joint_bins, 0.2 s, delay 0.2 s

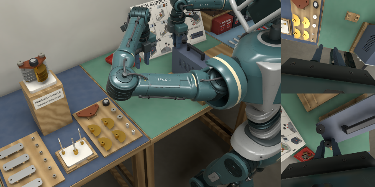R joints 93 7 -84 75 -88 97 -11, 488 23 192, 0 1 -100, -98 19 1, 22. L joints 121 68 -100 116 109 -102 50, 373 298 271, 0 0 -100, 0 -100 0, 34. Torso joints 441. Base. Camera -458 839 1001, 63 -40 -67, -57 -82 -4

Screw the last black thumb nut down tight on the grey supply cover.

128 128 128 127 129 128 188 40 128 128 128 128 128 128 128 78 128 128 128 128
